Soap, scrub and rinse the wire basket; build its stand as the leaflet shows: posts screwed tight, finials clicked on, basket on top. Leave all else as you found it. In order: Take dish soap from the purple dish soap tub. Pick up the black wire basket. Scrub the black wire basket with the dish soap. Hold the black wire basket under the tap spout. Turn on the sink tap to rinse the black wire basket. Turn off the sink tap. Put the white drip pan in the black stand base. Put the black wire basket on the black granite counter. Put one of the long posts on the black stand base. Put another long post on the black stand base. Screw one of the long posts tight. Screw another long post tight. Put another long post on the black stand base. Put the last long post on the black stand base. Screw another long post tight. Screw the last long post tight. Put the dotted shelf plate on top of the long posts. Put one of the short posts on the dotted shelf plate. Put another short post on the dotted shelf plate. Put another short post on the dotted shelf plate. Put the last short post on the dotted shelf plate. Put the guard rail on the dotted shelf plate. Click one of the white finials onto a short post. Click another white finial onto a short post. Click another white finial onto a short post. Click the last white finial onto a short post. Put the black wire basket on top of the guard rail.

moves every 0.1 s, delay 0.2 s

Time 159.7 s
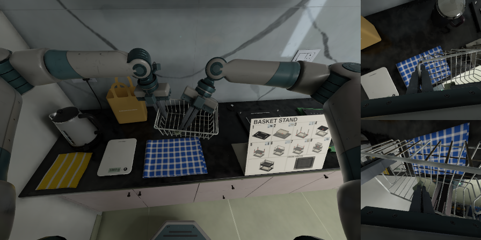C546 R501606334460585466591533474002e607546326 L478609359518598513597485484005e385538325 E500546

R470497502502505512500e497511502
R462496504502508517500
R461496505502509520500
R462496504502510521500
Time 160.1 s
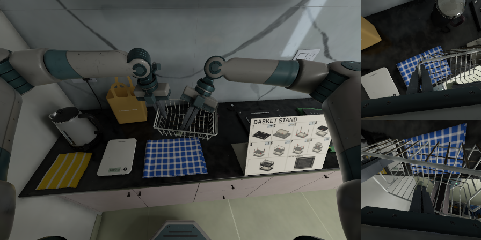C546 R496606335454583468588538472003e607547327 L477608359517598513597485482005e385538325 E500546

R465496504503509520500
R470496503502508517500
R489498500501503507500
R508500497499498496500
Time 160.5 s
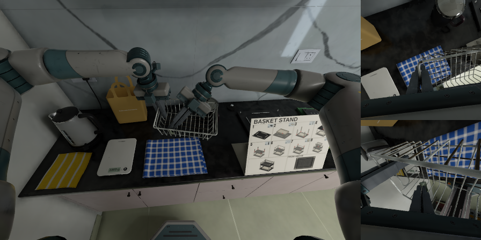C546 R484605337434571475575557465003e609556326 L477608359517598513597485482005e384538325 E500546

R525501495499494487500
R535502493498491481500
R541503491498490478500e490471505
R545502491497490478500e491472504
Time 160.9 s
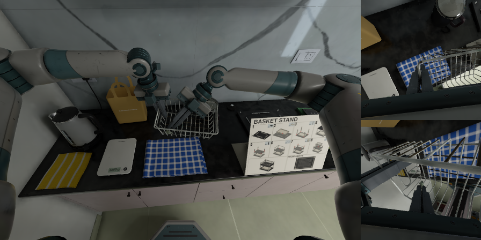C546 R489605336441576472580550468003e609553326 L477608359517598513597485483005e385538325 E500546

R553502490497490478500e498474500
R563503488497490478500e504478496
R566502488498491480500e511481492
R563499490498492483500e513486491 L500498499
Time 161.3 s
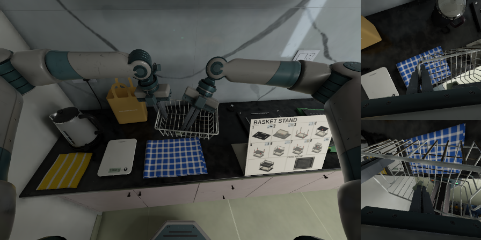C546 R505607333464586465593529475002e609545326 L478609359517598513597485483005e385538325 E500546

R547487500496494488500e508487494 L501497499500501499500
R530474511494497493500e499487499 L502497499501502499500
R518461516495503497500e499483498 L508496497504505498500
R513458513497507499500e506480493 L514494496506507498500
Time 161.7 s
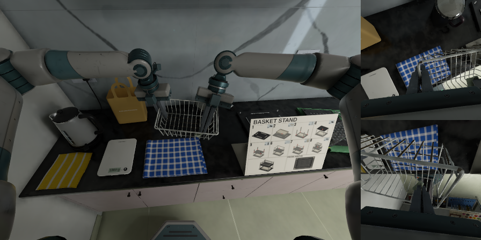C546 R521604333479589460597514481002e612540323 L478609359518597514597485482005e385538325 E500546

R511468506e507485493 L514494495505507498500
R507481501500504500500
hold
hold
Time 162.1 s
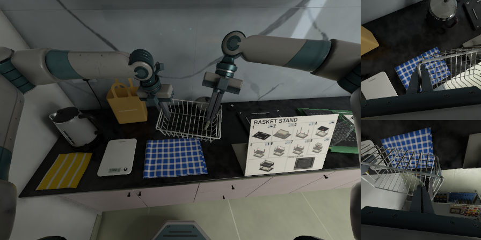C546 R525593337477588459596513475002e614534321 L482607358520596518596485475005e386537326 E500546

hold
hold
hold
hold
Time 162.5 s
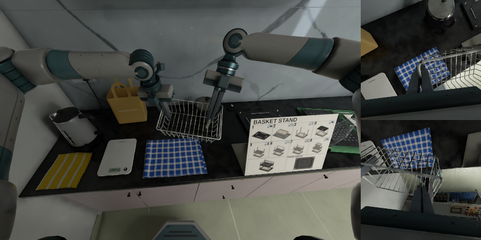C546 R525593337477588459596513474002e614534321 L482607358520596518595485474005e386537326 E500546

L500498498
R500499498
hold
hold
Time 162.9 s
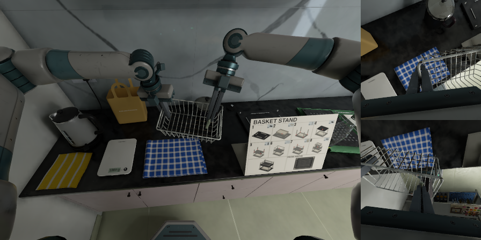C546 R525592337477588459596513474002e614534321 L482607358520596518595485474005e386537326 E500546

R509488492502506500500 L511495496504505498500
R518477484504512499500 L522491493508510496500
R527466475506518499500 L534488490512515494500
R531463468507520499500 L541485488514518493500
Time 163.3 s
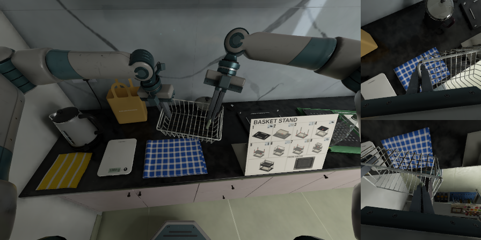C546 R528590335475589462594513469002e618532317 L485607357522595520594484470005e387537326 E500546

R531461463508520499500 L544485487515519492500e513501506
R530461462507520498500 L545485487514519491500e512503506
R532462464505520499500 L545485486514519490500
R535467469503520500500 L544486486513519490500
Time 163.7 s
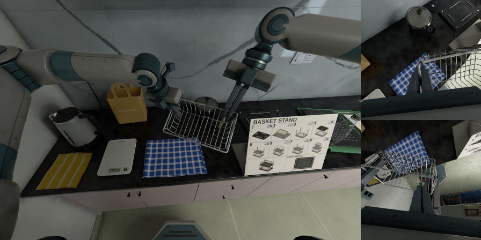C546 R537578325469592477585516450002e633525302 L498602355534589529584485449005e390537328 E500546

R542481484499518503500 L538487487511516491500
R545498499495514506500 L530489489508513492500
R540516514492509508500e526529471 L519493493
R529530521492505508500e515528486
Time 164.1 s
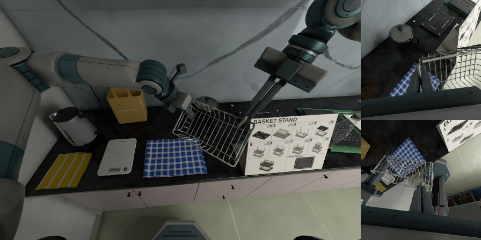C546 R550570318463592485572518433002e646527286 L511598351548581533572485432005e394540331 E500546

R512538519494502505500e506522499 L503498497
R495539514e498517510
R475530519e486507527
R460519529e474499542
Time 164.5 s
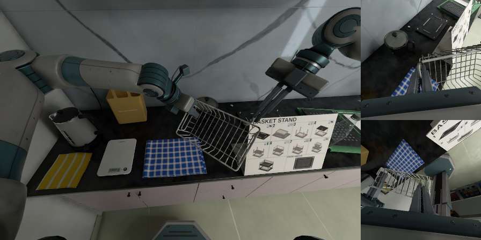C546 R557581324455587479568518429002e649535282 L514598350551579533569485429005e394541331 E500546

R450510540e463493553
R445507546e456494557
R442506548501501501500e452493555
R443504548 L500498499
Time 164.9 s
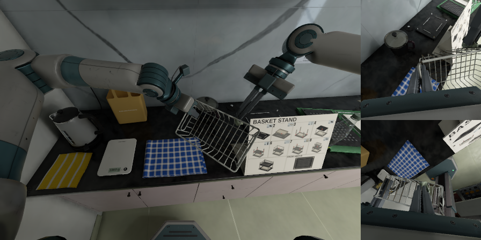C546 R543586336456587478569517429002e639534297 L514598350551580533569485429005e395541331 E500546

R445503545
R452502538
R476500517
R502498494
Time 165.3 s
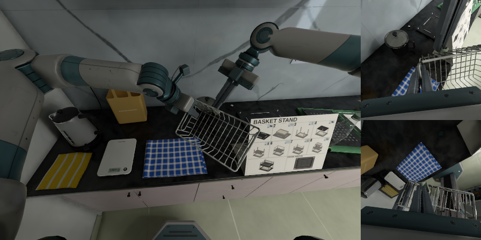C546 R527588351456587478569517429003e624532313 L514598350551580533569485429005e395541331 E500546

R526495473
R539494461
R545494455
R545494454e540504458
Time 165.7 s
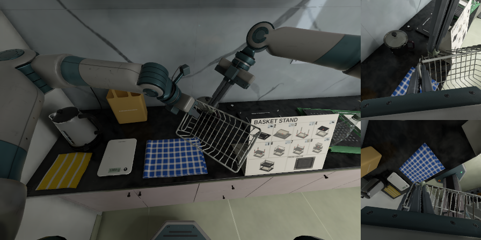C546 R531587347455587481567519429003e629532308 L514598349551580532568485428005e395541330 E500546

R544494455e537504457
R543494456e535504455
R541495458
R535495464498499499500
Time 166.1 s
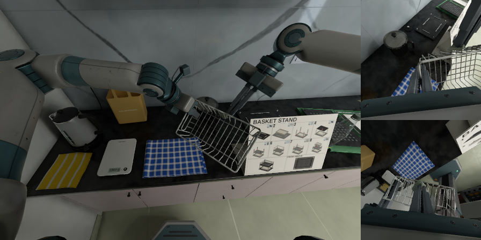C546 R545585333454587481567520429003e643534293 L514598349551579532568485428005e395541331 E500546

R513497484
R490499506
R468501525
R457502535500499499500
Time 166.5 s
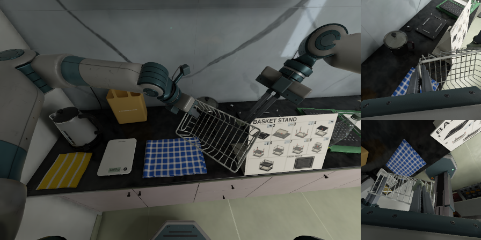C546 R552584327455587479568518429002e647535287 L514597350551579533569485429005e394541331 E500546

R452503539
R452502540e461492545
R452502539
R453502539
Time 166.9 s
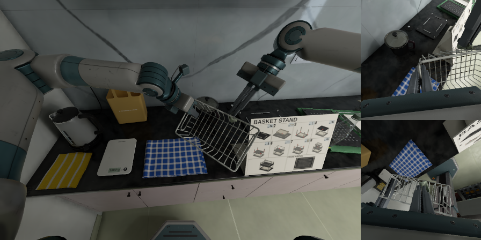C546 R539585338456587478569517430002e636533301 L514598350551580533569485429005e395541330 E500546

R454502537 L501498498500500498500
R460502533 L500498499500501498500
R479498523498502502500 L500498499501502498500
R499493513494502505500 L501496499501502497500
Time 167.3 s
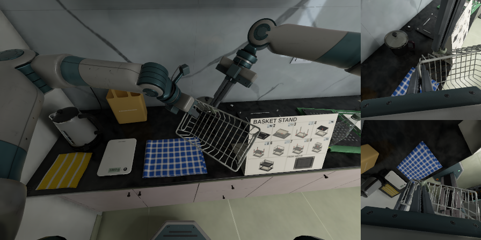C546 R525586351456587478569517430002e622531314 L514598350552579533569485429005e394541331 E500546

R516488506491503506500 L503496499503502497500
R524485502490503507500 L504496500503503496500
R519488501492502505500 L503497500503502497500
hold
